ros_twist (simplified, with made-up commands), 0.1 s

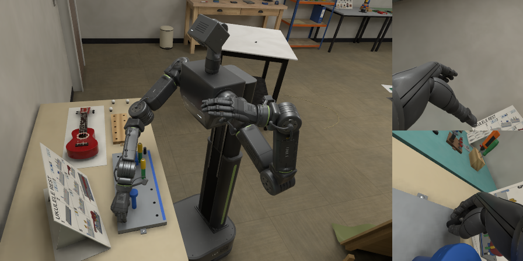R 539 190 868, -1 0 -100, 62 79 -1, 12, tips 12 27 105, 20 51 106, 5 51 105, -9 36 47, -18 35 42. L 312 383 1432, 56 -64 -53, -66 4 -75, 81, tips 13 10 103, 18 -89 104, 3 -90 105, -11 -90 102, -24 -88 86. Base. Camera 736 905 1844, -47 -66 -58, -85 52 9

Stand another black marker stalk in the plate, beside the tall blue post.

right_twist: {linear: {x: -0.002, y: -0.001, z: 0.026}, angular: {x: 0.00, y: 0.00, z: 0.00}}
right_gripper: {position: 0.016}
right_thumb: {thumb_x: 0.000, thumb_y: 0.000, thumb_z: 0.000}
right_index: {index_x: 0.000, index_y: 0.017, index_z: 0.000}
right_middle: {middle_x: 0.000, middle_y: 0.017, middle_z: 0.000}
right_ring: {ring_x: 0.000, ring_y: 0.000, ring_z: 0.000}
right_little: {little_x: 0.000, little_y: 0.000, little_z: 0.000}
left_twist: {linear: {x: 0.000, y: 0.000, z: 0.000}, angular: {x: 0.00, y: 0.00, z: 0.00}}
left_gripper: {position: 0.081}
left_thumb: {thumb_x: 0.000, thumb_y: 0.000, thumb_z: 0.000}
left_index: {index_x: 0.000, index_y: 0.000, index_z: 0.000}
left_middle: {middle_x: 0.000, middle_y: 0.000, middle_z: 0.000}
left_ring: {ring_x: 0.000, ring_y: 0.000, ring_z: 0.000}
left_little: {little_x: 0.000, little_y: 0.000, little_z: 0.000}
cmd_vel: {linear: {x: 0.000, y: 0.000}, angular: {z: 0.00}}
